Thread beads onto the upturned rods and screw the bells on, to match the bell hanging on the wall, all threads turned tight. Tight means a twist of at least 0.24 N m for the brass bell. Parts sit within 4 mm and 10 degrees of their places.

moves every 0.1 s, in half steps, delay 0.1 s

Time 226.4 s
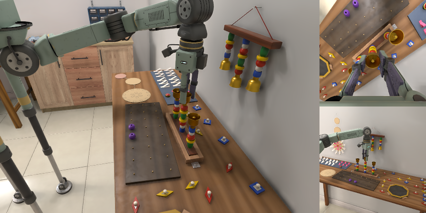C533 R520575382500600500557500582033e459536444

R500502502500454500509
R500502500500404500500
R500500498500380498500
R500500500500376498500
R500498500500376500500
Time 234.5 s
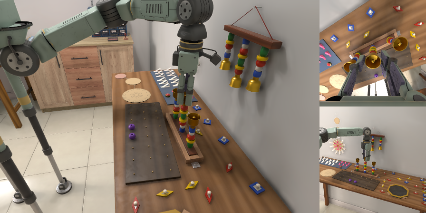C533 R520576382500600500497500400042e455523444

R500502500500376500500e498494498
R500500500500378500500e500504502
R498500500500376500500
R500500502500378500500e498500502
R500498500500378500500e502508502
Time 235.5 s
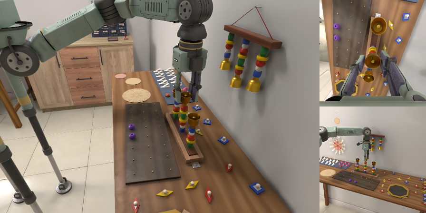C533 R520576382500600500588500548035e454520443

hold
hold
hold
hold
hold
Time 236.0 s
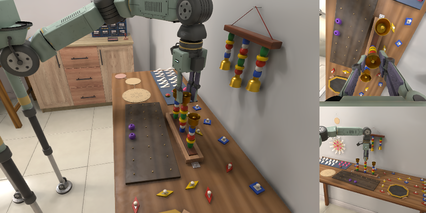C533 R520576382500600500587500550033e453520443

R500500500500550500500
R500500500500600500500
R500500500500620500500
R500500500500622500500
R500500500500624500500
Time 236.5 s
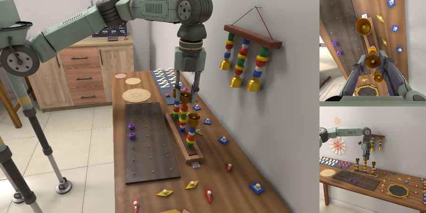C533 R520576382500600500596500473033e455524444

R500500500500624500500
R500500500500622502500
R500500500500622502500
R500500500500624500500
R500500500500622500500
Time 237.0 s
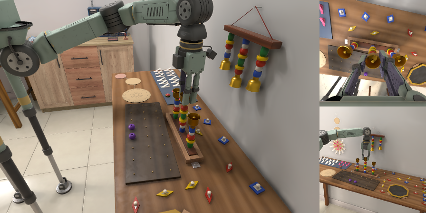C533 R520576382500600500506500400033e457529445

R500500500500622500500
R500500500500622500500e506520501
R498500502500624500500
R500500502500624500500
R500500502502620500500
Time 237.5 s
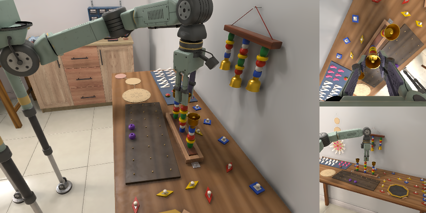C533 R520576382500600500413500451033e458534445

R500500502502622500500
R500500502500622500500e500498500
R500500502500622500500
R500500502500624500500
R500500502502622500500
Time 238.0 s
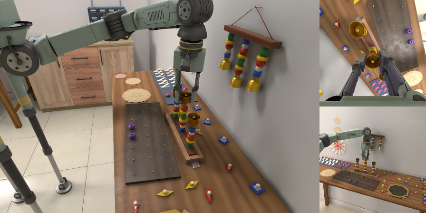C533 R520576381500600500418500557033e459535445

R500500502500622500500
R498500502500622500500e494486503
R500500502500622500500
R500500502500622500500
R500500500500622500500
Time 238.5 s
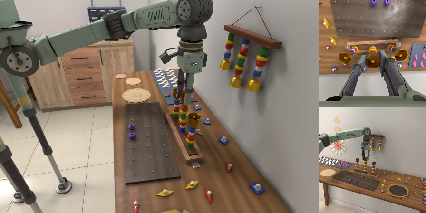C533 R520576382500600500505500600033e459535445

R500500500500614500500
R500500502500574500500
R500500502500520500510
R500500500500456500509
R500500500502408500500
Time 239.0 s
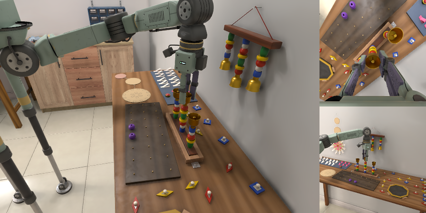C533 R520576382500600500545500590037e459536445

R500500500500386500500
R500500500500384500500
R500500500500382500500
R500500498500382500500
R500500500500382500500
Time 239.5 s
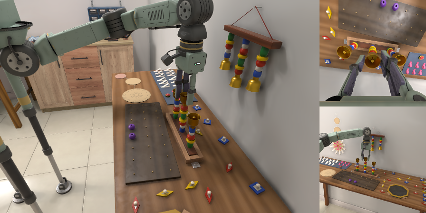C533 R520576382500600500444500583042e458533445

R500500502500382500500
R500500502500382500500
R500500500500384500500e492476499
R500500500500384500500
R500498500500384500500
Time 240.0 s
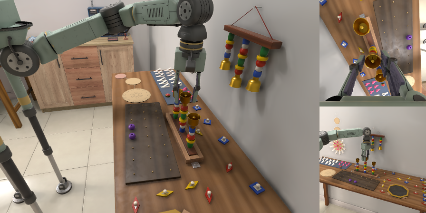C533 R520576382500600500401500489042e456528445

R500500500500384500500
R500500500500384500500
R500500500500384500500
R500498500500392500482
R500500500500432500500
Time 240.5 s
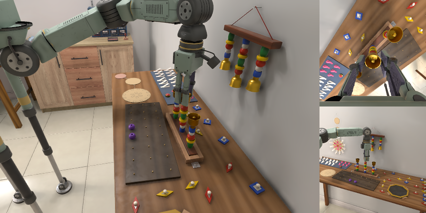C533 R520576382500600500466500406039e455523444

R500500500500472500500
hold
hold
hold
hold
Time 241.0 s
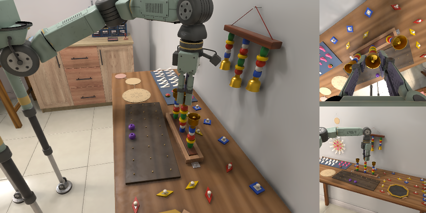C533 R520576382500600500471500404033e454522444

hold
R500500500500548500500
R500500500500596500500
R500500500500616500500
R500500500500616500500
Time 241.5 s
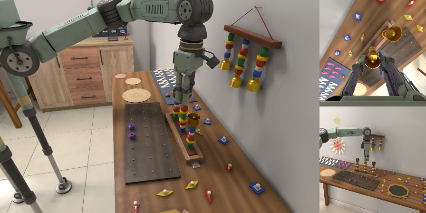C533 R520576382500600500418500442033e455525444

R500500500500620500500
R500500500500618500500
R500500500500618500500
R500500502500618500500
R500500500500618500500
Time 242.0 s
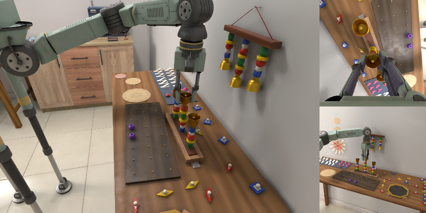C533 R520576382500600500411500545033e457530445

R500500500500614500500
R498500500500586500500
R500500502500558500500
R500500500500500500500
hold
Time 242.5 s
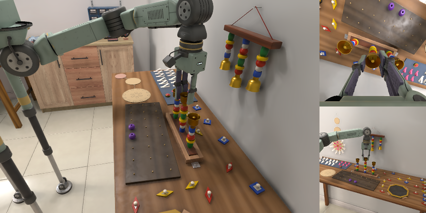C533 R520576382500600500443500582033e458532445

hold
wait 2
R500500500500500500500
R500500500500510500500
R500500500500520500500
R500500500500516500500
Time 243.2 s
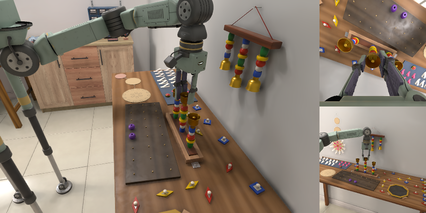C533 R520576382500600500444500583033e458532445

R500500500500508500500
hold
hold
R500500500500502500511
hold
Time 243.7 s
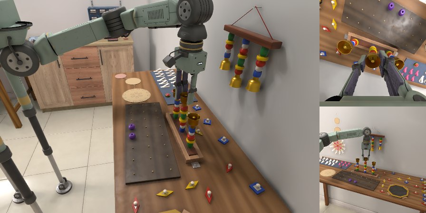C533 R520576382500600500447500585034e458533445

hold
hold
R491492495
R478480488
R462466478
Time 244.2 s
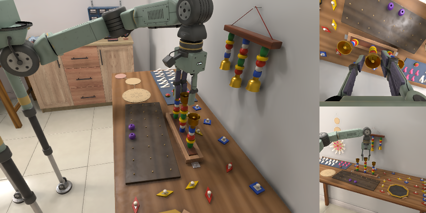C533 R518574380500600500447500585044e457531445

R448454471
R436452473500500500526
R424456481
R419464490
R418468496
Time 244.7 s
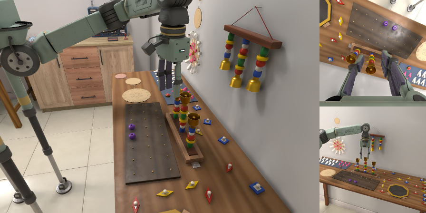C533 R500563375501600500447500585056e453525449

R426474497
R445480498
R467488498
hold
R498500500
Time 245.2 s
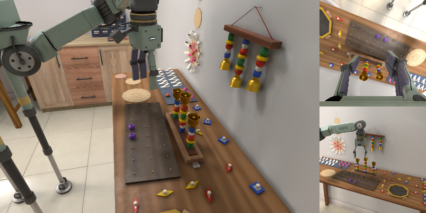C533 R488558374501600500447500585070e450521453

hold
hold
hold
hold
hold
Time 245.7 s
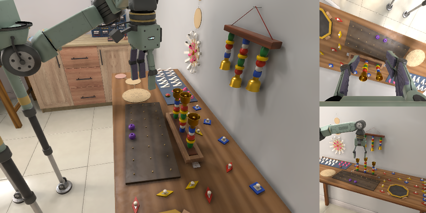C533 R488558374500600500447500585070e450522452

hold
hold
hold
hold
hold
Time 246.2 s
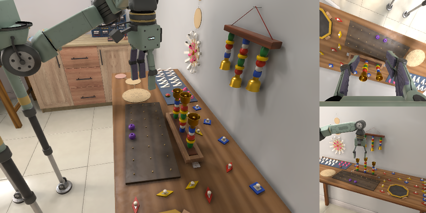C533 R488558374500600500447500585070e450522452

done
